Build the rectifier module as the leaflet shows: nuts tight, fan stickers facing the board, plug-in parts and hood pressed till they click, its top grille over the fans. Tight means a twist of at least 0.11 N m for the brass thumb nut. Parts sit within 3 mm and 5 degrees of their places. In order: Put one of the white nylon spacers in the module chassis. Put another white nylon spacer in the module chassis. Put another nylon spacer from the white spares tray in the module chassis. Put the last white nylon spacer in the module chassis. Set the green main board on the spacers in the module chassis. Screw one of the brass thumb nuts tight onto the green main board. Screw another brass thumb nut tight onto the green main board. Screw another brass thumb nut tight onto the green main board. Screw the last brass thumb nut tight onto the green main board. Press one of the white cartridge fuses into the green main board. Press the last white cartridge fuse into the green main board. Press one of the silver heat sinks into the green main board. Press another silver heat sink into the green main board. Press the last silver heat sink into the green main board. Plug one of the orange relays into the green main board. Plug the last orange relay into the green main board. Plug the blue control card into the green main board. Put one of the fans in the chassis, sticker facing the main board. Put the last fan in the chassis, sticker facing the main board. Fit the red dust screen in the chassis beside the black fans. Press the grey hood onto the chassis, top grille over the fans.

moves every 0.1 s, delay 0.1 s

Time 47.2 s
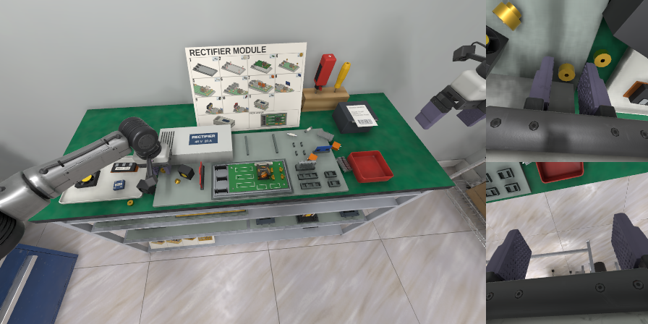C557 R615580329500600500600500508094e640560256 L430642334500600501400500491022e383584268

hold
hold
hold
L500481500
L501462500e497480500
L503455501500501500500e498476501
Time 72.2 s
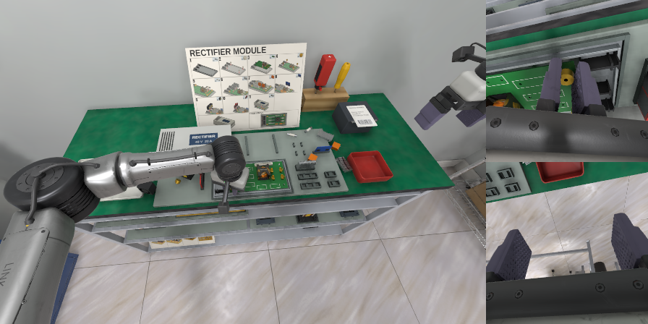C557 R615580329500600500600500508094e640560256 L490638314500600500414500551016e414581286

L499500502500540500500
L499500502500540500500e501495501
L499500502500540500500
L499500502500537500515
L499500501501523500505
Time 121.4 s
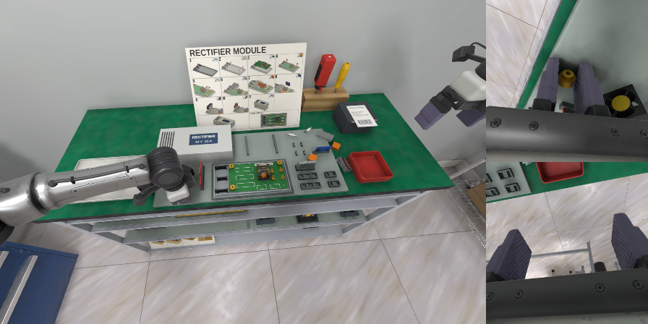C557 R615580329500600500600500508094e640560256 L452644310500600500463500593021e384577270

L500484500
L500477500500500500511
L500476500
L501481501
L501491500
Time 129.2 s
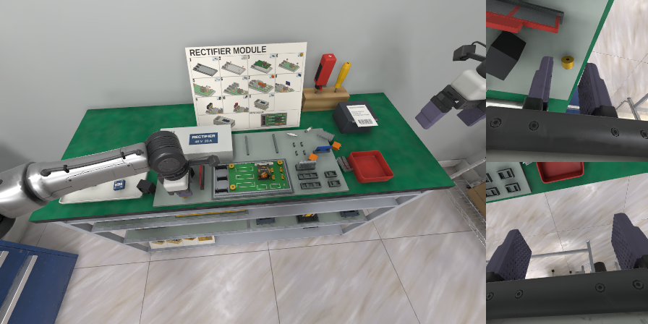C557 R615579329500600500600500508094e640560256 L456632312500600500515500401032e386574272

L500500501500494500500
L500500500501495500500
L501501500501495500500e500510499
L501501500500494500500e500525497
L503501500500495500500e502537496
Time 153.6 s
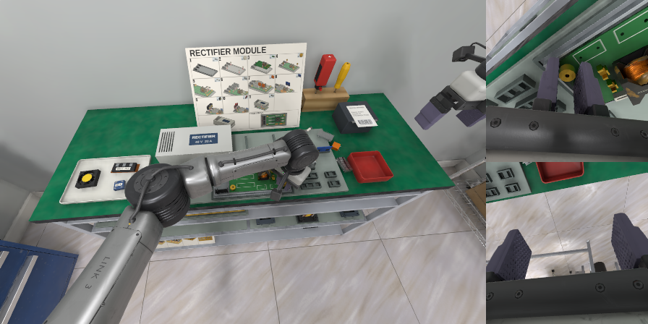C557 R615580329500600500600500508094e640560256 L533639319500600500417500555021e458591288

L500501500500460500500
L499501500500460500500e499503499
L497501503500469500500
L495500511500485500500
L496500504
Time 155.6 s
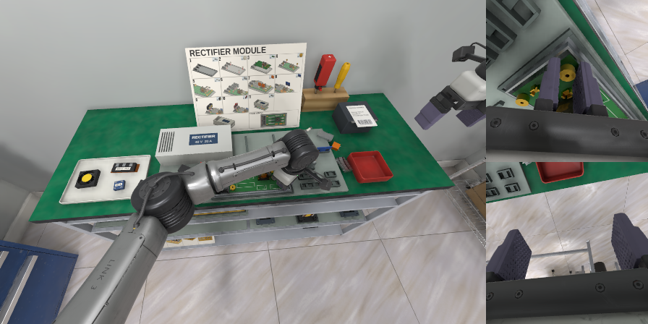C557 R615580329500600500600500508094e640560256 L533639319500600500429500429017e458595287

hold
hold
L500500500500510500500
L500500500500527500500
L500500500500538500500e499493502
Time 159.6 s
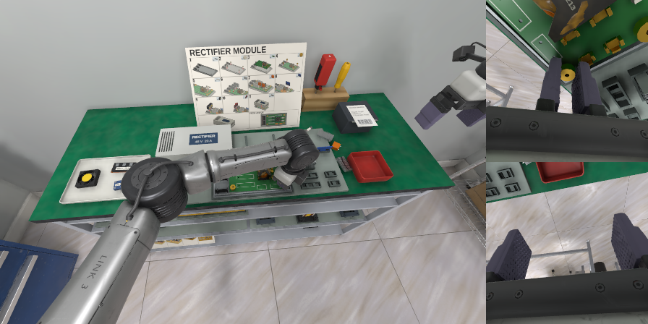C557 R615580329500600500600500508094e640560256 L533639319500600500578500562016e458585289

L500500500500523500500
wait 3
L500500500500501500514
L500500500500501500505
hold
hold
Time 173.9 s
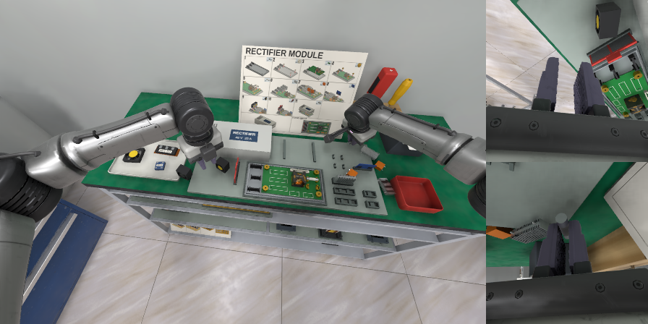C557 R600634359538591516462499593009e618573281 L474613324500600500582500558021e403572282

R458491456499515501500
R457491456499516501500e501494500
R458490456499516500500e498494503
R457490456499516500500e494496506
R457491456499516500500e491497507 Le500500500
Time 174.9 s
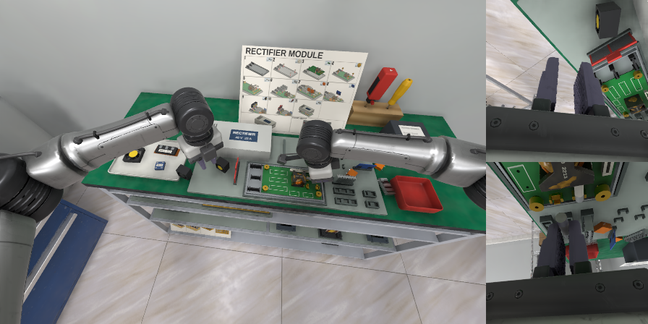C557 R559630317542590495513500599009e612570286 L474613324500600500582500558021e403572282

R499520498e497508502
hold
hold
hold
R499502500
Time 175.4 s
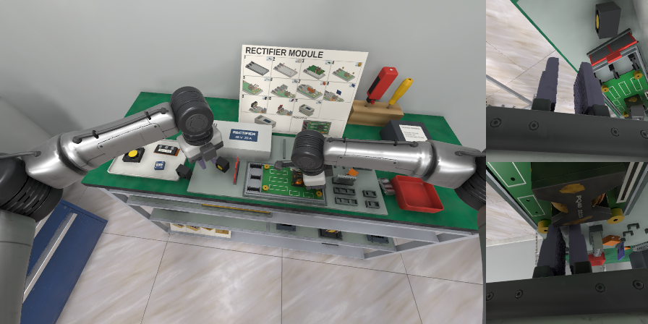C557 R559635317542590494513500599009e611571287 L474613324500600500582500558021e403572282

R499505500
R500506500
R500507500
R500507500
R500509500
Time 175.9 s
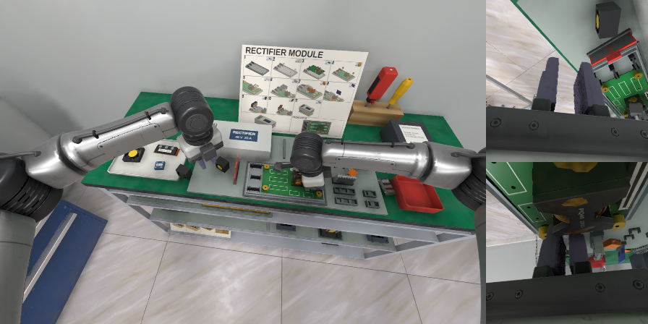C557 R558638316542590494513500599009e610573287 L474613324500600500582500558021e403572282

hold
hold
R500503500
R500501500
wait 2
R500501500500500500515
R500501500500500500505
hold
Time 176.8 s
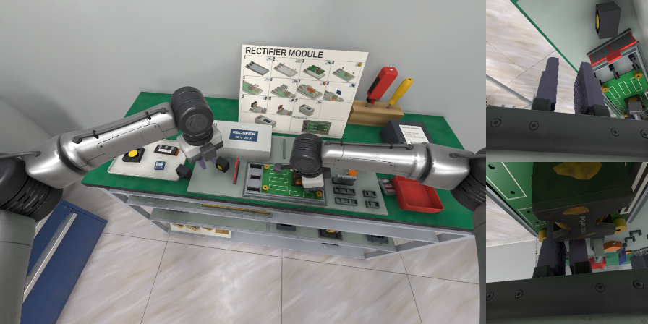C557 R558638316542590494513500599009e610573287 L474613324500600500582500558021e403572282

hold
R500499501
R500492501
R501485500500500500513 L496500501500499500500
R504477501501500502500 L478497503500496500500
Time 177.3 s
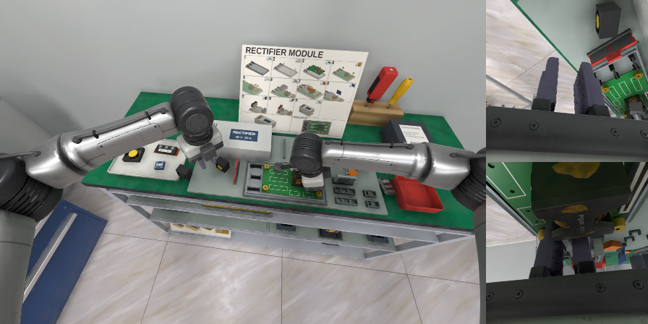C557 R558636317542590494513500599014e611572286 L474613324500600500582500558021e403572282

R510472503501500506500 L459495505500493500500e473495486
R523479507501500512500 L450493506500491501500e468493482
R537490510502500518500 L451495505500491501500e471496482
R544494511503500521500 L462502504500493500500e477500484
R542496511503499520500 L474509503500496500500
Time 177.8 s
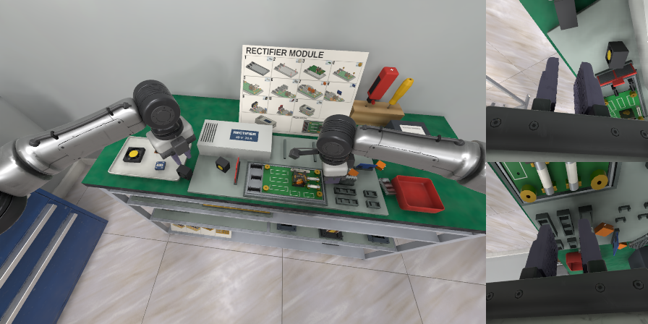C557 R573625321518598498513500599027e629569272 L450611327500600500572500569021e388570273

R532503510502499516500 L486507502500498500500
R521509507502500511500 L495502501500499500500
R511508504501500505500
hold
hold
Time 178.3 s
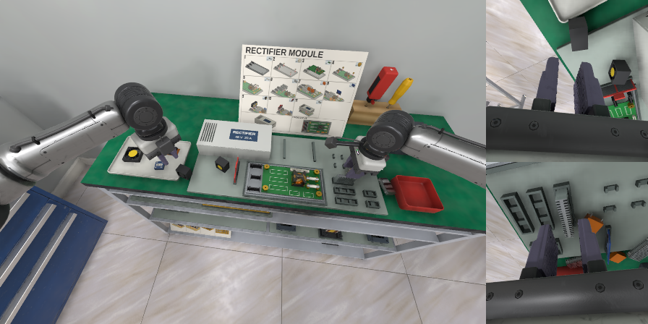C557 R584628324500600500512500599027e636571262 L446612327500600500571500571021e386571272

hold
R500510499
R500519498500500501500
R500519499e500503500
R500514500
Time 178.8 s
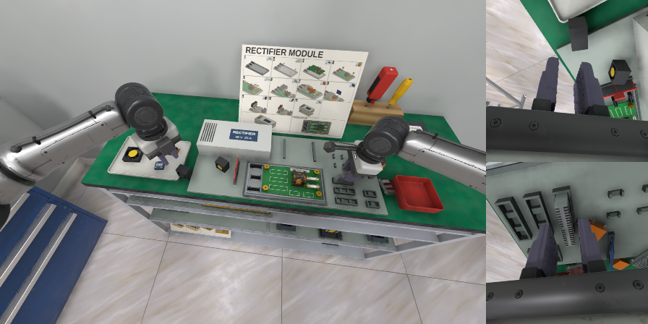C557 R584634323500600500512500599027e636573262 L446613327500600500571500571021e386571272

R500511500
R500511500
R500507500
hold
hold
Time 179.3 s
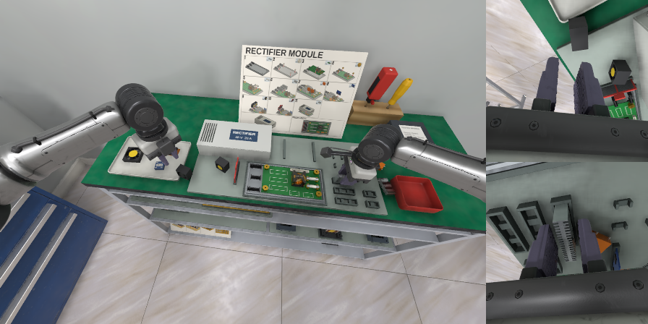C557 R584638323500600500512500599027e636574263 L446613327500600500571500571021e386571272

R500499500500500500473
hold
hold
hold
hold
hold
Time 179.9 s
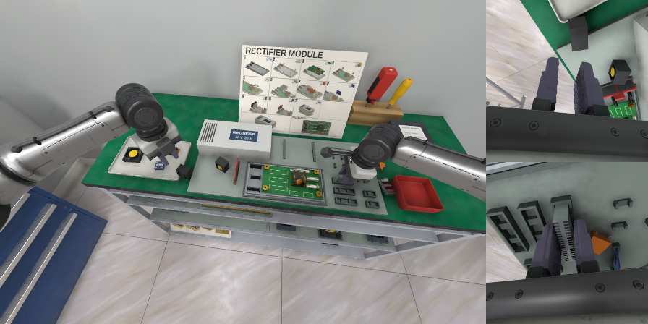C557 R584638323500600500512500599013e636574263 L446613327500600500571500571021e386571272

hold
hold
R500484500
R498467500
R490463502
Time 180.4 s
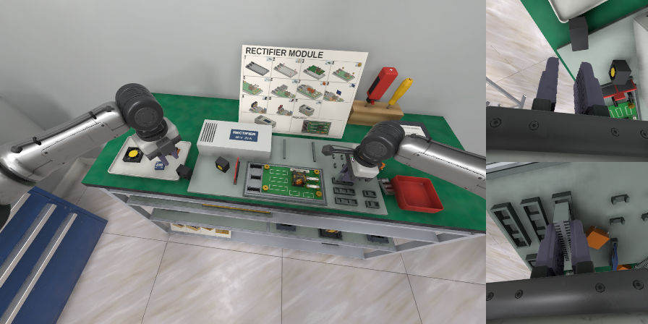C557 R583631323499600500512500599012e636572262 L446613327500600500571500571021e386571272

R478469504
R462480506e481490523
R451490507
R446494508500501500500
R446494508
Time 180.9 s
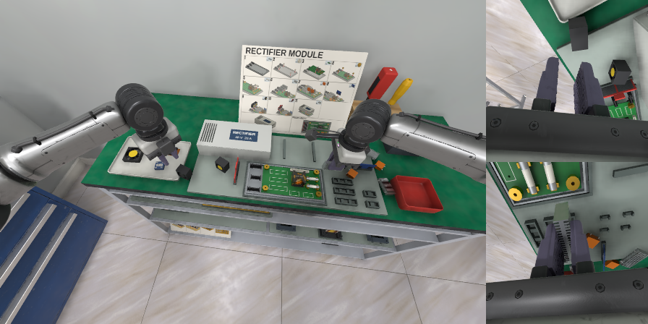C557 R559621327500600500513500599012e625568275 L446613327500600500571500571021e386571272

R446493508e463495531
R446494508e461493529
R447496508
R452501507
R469516504
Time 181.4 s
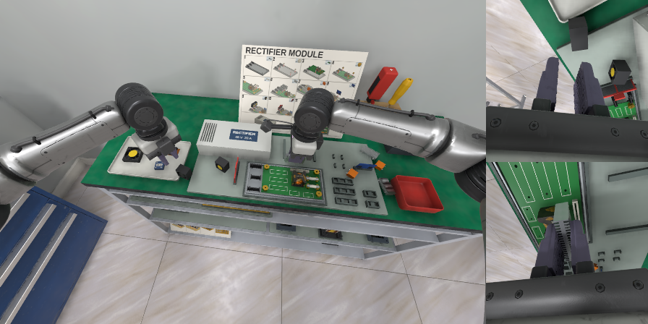C557 R534619331500600500513500599012e604567290 L446613327500600500571500571021e386571272

R486530502
R497534500
R500529500
R500517501
hold
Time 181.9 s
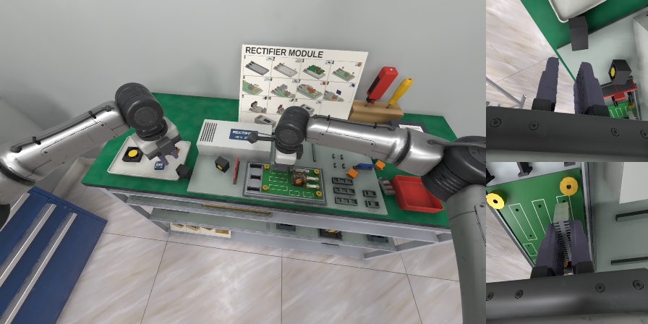C557 R530633332500600500513500599012e600575292 L446613327500600500571500571021e386571272

hold
hold
hold
R501502499
R503505499
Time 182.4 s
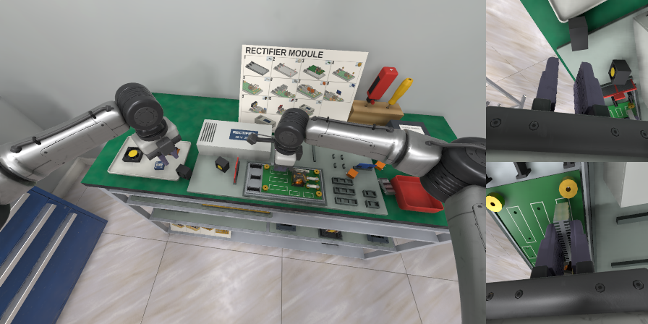C557 R530633332500600500513500599012e601575292 L446613327500600500571500571021e386571272

R502507500500501500500
R501507500
R500507500
R500507500
R500505500
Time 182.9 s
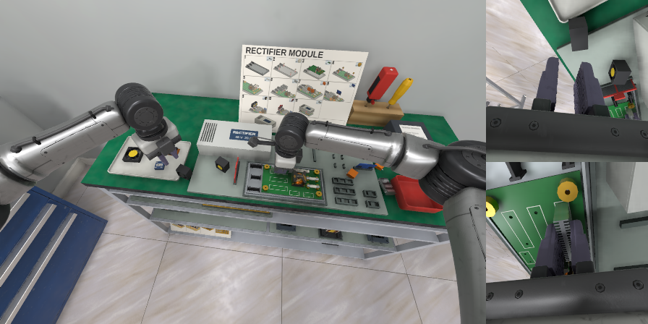C557 R530637331500600500514500599012e601576292 L446613327500600500571500571021e386571272

Re500499500
R501502500
R501500500
hold
hold
R500500500500500500515
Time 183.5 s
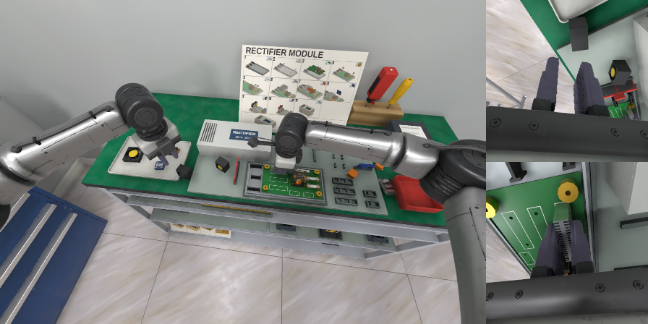C557 R530637331500600500514500599012e601576292 L446613327500600500571500571021e386571272

R500500500500500500511
hold
hold
hold
hold
R500494500
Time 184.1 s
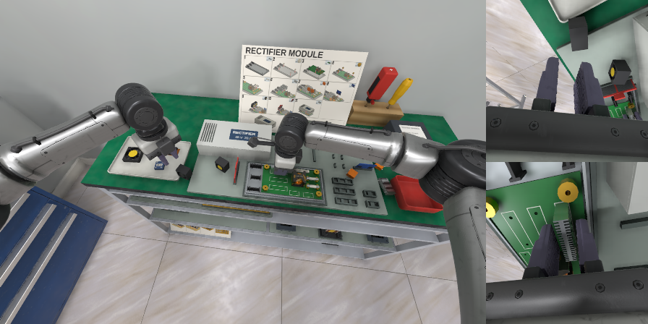C557 R530637331500600500514500599023e601576292 L446613327500600500571500571021e386571272

R500485500
R506476499500501500500
R515470498501504501500
R529475496502508502497
R545488493503513502500e542493475
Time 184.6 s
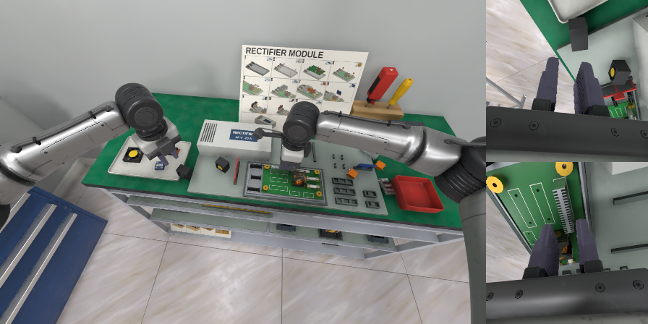C557 R540624330498600503523498597023e608571288 L446613327500600500571500571021e386571272

R555498491503516503500e546496466
R558500491503516504500e546498463
R557500491503516504500
R557500491503517504500
R557500492503517504500
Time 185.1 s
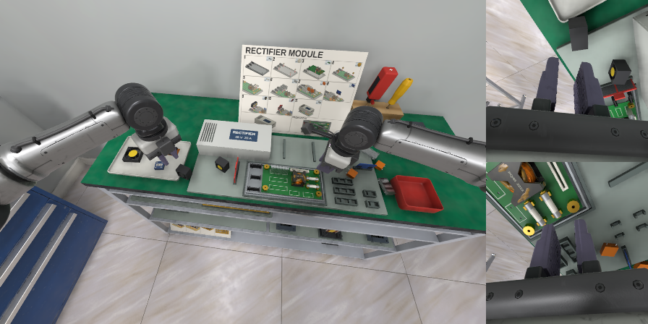C557 R568624326493599510550495587020e632570267 L446613327500600500571500571021e386571272

R557500492503516505500
R557500491503516505500
R557500491503516505500
R557500491502516505500
R557500491502516506500
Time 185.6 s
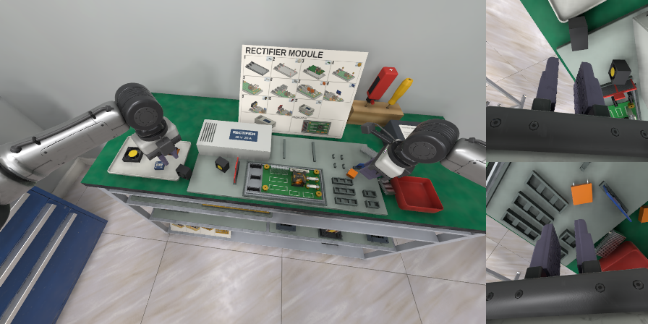C557 R600624321487598518574497567020e647572243 L446613327500600500571500571021e386571272

R551503493502514505500
R540510494501511504500
R525511497501507503500
R510505499
R501501500500501500500
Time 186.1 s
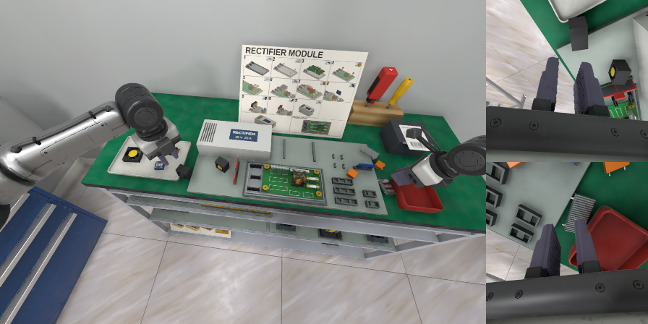C557 R618627318484596523585501553020e651572231 L446613327500600500571500571021e386571272

hold
hold
R499503500499484497540
R497506501498469495540
R497507502498464495540
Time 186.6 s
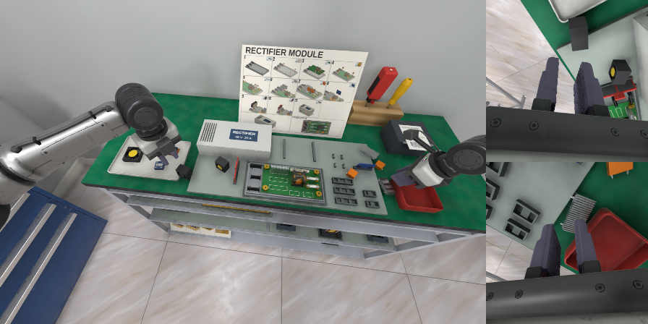C557 R617629318483597516566499575020e650572233 L446613327500600500571500571021e386571272

R497507502499463496540e496499514
R497507501499463498540e497498513
R498507501499463498540
R498508501500464499535
R497509501500468501500
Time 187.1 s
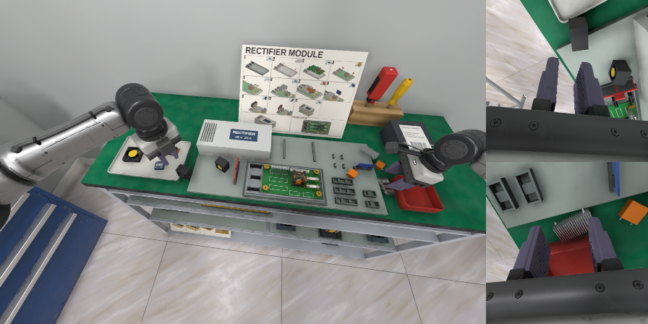C557 R616632319480598503508499600055e648573240 L446613327500600500571500571021e386571272

R498506501500481501500
R500502500500494500500
hold
hold
hold
hold
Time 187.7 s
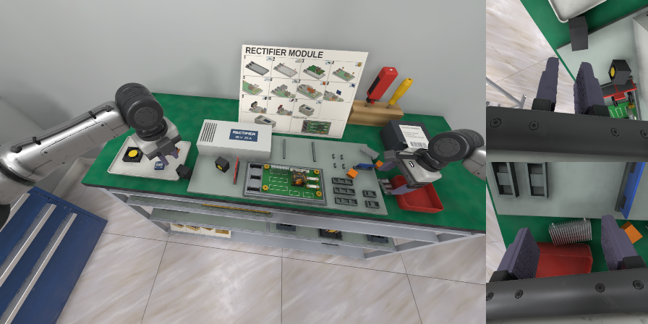C557 R615634319479598500492499600072e647573242 L446613327500600500571500571021e386571272

R500511500
R500521500
R499522500
R499516500
R500508501
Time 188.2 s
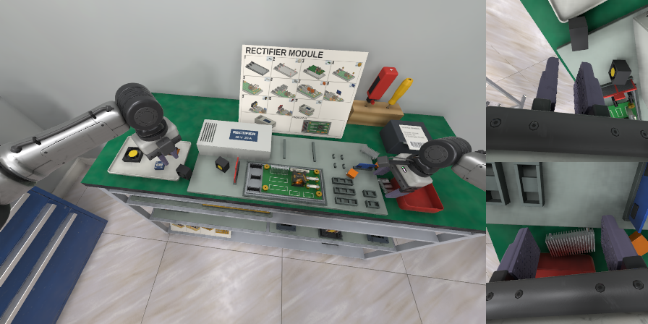C557 R615643319479598499492499600072e647576244 L446613327500600500571500571021e386571272

R501502500
hold
R500500500500500500460
R500500500500500500460
R500500500500500500460
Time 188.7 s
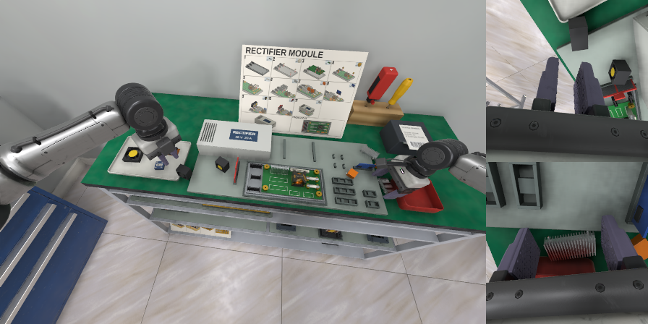C557 R615643319479598500492499600065e647576244 L446613327500600500571500571021e386571272

R500500500500500500460
R500500500500500500460
R500500500500500500490
R500500500500500500490
R500500500500500500490
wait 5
R500481500
R500462500
